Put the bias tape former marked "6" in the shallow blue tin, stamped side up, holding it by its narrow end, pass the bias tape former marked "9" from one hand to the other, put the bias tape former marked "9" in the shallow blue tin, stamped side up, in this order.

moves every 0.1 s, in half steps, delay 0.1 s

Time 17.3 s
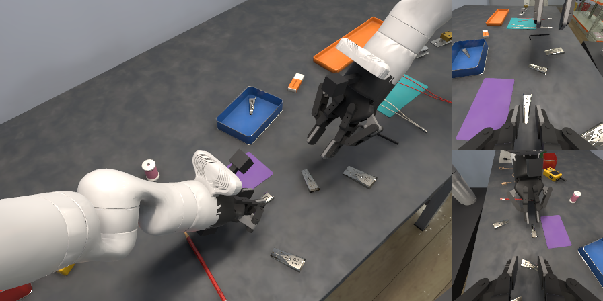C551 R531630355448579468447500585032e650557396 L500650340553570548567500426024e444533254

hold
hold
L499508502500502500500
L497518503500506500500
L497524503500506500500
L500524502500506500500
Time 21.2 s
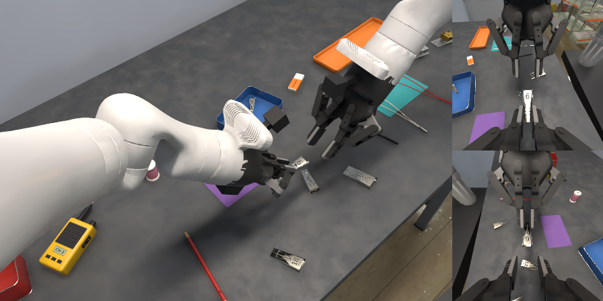C551 R530631355448579468447500585032e649557396 L514631344560570538553500415011e459525254

R471504483
R473502484
R482502488500500500468
R490502492
R495500497
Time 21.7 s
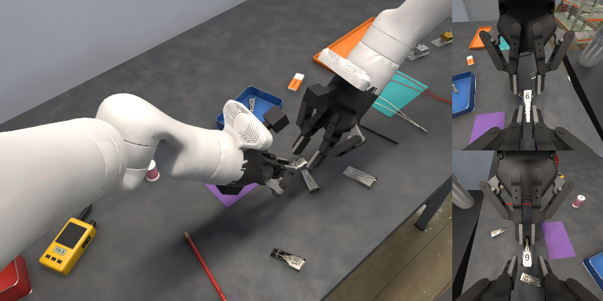C551 R524631350448579467447500585032e641555395 L514631344560570538553500415011e459525254

hold
hold
hold
hold
L500500500498500500517
hold
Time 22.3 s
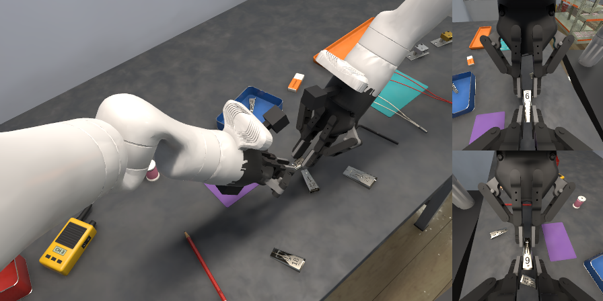C551 R523631350448579467447500585019e640555395 L514631344560570538553500415011e459524254

L500500500500500500500
hold
hold
hold
hold
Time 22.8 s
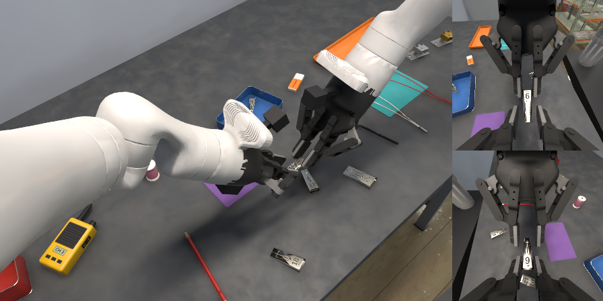C551 R523632350448579467447500585019e640555395 L514631344560570538553500415028e460524254

hold
L488498493
R499500502 L473496484
R491502513502506500500 L456492474
R483504529502512500500 L450488467
R474504546500518500500 L448480468
